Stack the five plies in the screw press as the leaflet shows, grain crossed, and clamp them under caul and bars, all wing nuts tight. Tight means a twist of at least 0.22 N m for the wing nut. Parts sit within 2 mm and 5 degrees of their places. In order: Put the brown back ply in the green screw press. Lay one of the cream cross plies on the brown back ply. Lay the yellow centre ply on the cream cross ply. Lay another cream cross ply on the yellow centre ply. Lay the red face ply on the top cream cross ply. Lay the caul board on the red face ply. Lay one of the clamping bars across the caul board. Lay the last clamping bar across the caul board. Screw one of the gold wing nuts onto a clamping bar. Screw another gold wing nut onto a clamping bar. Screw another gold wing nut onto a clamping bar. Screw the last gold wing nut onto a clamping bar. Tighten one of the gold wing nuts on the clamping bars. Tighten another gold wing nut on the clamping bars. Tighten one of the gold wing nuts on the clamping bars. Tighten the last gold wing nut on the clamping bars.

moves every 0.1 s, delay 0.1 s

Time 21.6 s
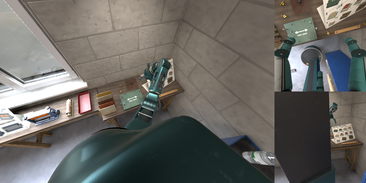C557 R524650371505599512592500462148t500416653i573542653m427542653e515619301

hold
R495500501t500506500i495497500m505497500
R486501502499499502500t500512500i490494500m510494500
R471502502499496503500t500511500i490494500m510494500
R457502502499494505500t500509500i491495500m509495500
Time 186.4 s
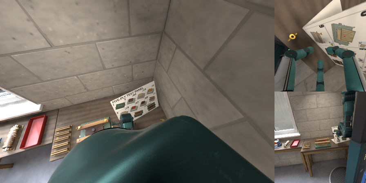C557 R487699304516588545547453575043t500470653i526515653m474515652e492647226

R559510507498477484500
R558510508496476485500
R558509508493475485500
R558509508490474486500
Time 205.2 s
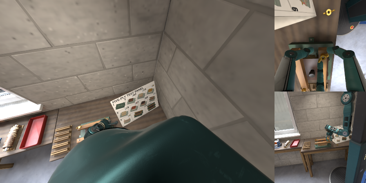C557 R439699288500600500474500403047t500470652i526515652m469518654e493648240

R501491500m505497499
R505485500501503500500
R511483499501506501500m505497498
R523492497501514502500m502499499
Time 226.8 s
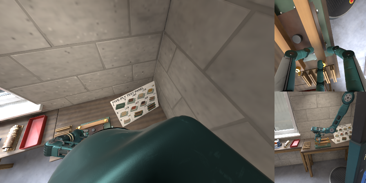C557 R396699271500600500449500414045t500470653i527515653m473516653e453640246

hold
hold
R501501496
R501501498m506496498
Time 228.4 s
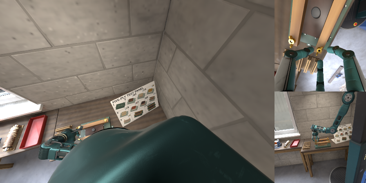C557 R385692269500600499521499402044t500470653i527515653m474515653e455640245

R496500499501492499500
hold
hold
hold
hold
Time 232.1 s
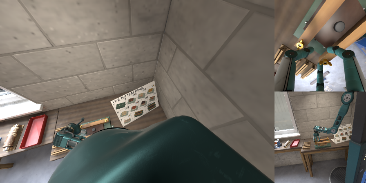C557 R387699281499600499547499412053t500470653i527515653m462522655e460642251

R504500509m539477481
R502499508m540477481
R504498510m540477480
R507498512m539478480
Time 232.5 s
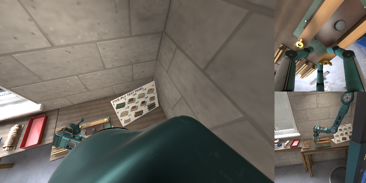C556 R386700281500600499547499412049t500470653i527515653m467519654e459642251

R507498513m539478480
hold
hold
hold
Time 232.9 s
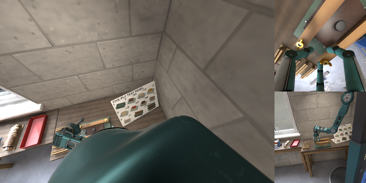C556 R386700281500600499547499412049t500470653i527515653m467519654e459642251

R506498510
R505498508
R503498505
R502497503
R502492503m534480480
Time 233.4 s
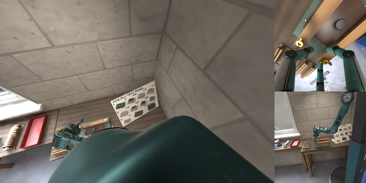C557 R385700279500600499547499412045t500470653i527515653m472516654e458642250

R502486505
R501481511501498499500
R500481517500496499500m525485483
R491486523499493501500m493504505
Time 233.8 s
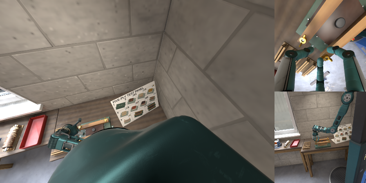C557 R384694281501600500548500412024t500470653i527515653m500500638e456641250

R483495528500491501500m476514515
R483501525500492500500m474515515
R488502518500494500500m482510508
R494500510m491505503
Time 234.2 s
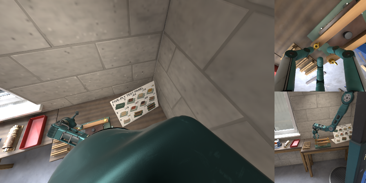C557 R378692291500600499558499419039t500470653i527515653m480512651e450637256

hold
Rm498501500
R501500500
R500501500
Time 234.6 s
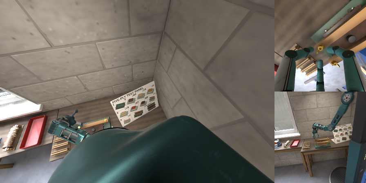C557 R377692293500600499559500419044t500470653i527515653m474515653e449637256

hold
hold
hold
R501500501500498500500
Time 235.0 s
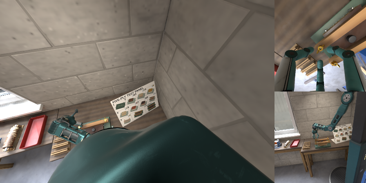C557 R377692293500600500559500419044t500470653i527515653m474515652e450637256

R500502503500495500500
R500504505500491500500
R500506506500488500500
R500509506500490500500
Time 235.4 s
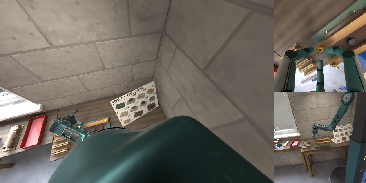C557 R377693294500600500567500426044t500470653i527515653m474515652e451637258

R500511504500493501500
R500511502500496501500
R500511502500498500500
R498507504
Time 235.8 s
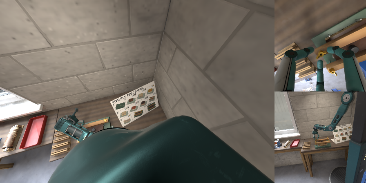C557 R377698296500600500574500433044t500470653i527515653m474515652e451637258

R496503506
R495501507
R494500508
R493499509
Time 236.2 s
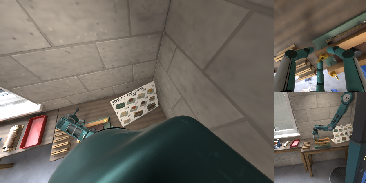C557 R376700298500600499574499433046t500470653i527515653m471517653e448635261

R493499510m505497500
R494500509m507496499
R496499507m508495498
R498499505m510494497
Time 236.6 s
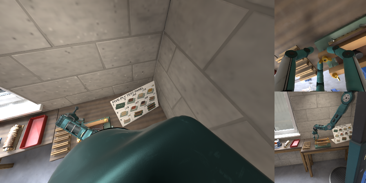C557 R374700301500600499574499433049t500470653i527515653m468519654e446633262

R499499504m511493497
Rm512493497
Rm513492496
Rm514492496
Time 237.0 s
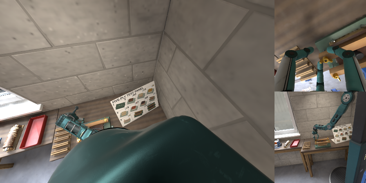C557 R374700301500600499574499433048t500470653i527515653m469518654e446633262

Rm514492495
R501498506501503500500m514492495
R503498509501508500500m514492495
R505498511501510500500m514492495
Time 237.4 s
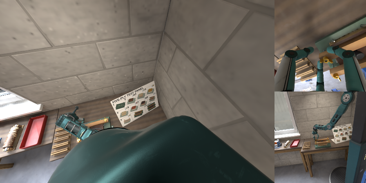C557 R374700302500600499572499431046t500470653i527515653m471517653e446633262

R507498513500511500500m515491494
R510498513500511500500
R512498513501510500500m517490493
R511498511501508500500m519489493
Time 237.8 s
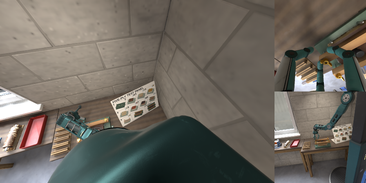C557 R377700305499600498560499420049t500470653i527515653m468519654e448634263

Rm522487492
R507498507m524486491
Rm526485490
Rm527485489
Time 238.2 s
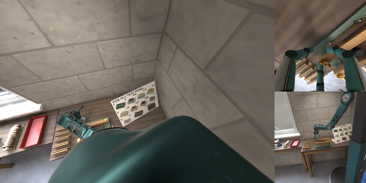C557 R379700305499600499556500417050t500470653i527515653m466520654e449634263

Rm528484489
R507499505501505499500m529483488
R508499503501513499500m530482487
R510498503501517499500m531482486
